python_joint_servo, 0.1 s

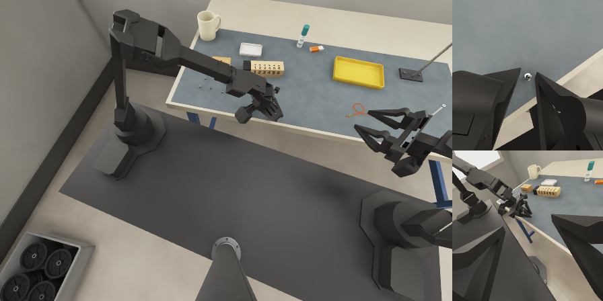R joints 47 -48 149 53 19 126, 219 -220 217, 41 83 -38, 88 -46 -6, 66. L joints 65 25 96 -19 37 -141, 313 14 18, 34 -28 -90, -64 -77 0, 22. Camera -152 21 630, 37 14 -92, 36 -93 0
right.servo_j([0.822, -0.841, 2.606, 0.926, 0.338, 2.194])
right.gripper.move(0.066)
left.servo_j([1.141, 0.437, 1.672, -0.334, 0.638, -2.463])
left.gripper.move(0.022)

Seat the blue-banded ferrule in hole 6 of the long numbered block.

left.servo_j([1.141, 0.438, 1.672, -0.335, 0.638, -2.462])
left.gripper.move(0.000)
